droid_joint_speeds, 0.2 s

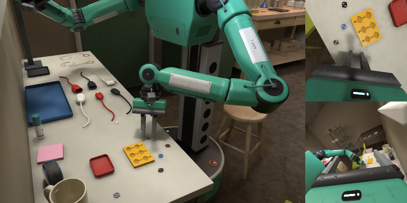R joints 64 34 -44 87 -44 67 -40, 625 -67 429, -17 98 -7, 94 14 -31, 110. L joints 27 50 -48 121 -146 99 95, 482 307 24, 23 22 -95, 69 -72 0, 24. Torso joints 643. Camera 898 854 527, -55 -69 -48, -79 62 1

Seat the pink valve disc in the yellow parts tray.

[0.00, 0.00, 0.00, 0.00, 0.00, 0.00, 0.00, 0.00, -0.03, -0.02, -0.03, -0.05, -0.05, -0.07, 0.00, 0.78, 0.000]
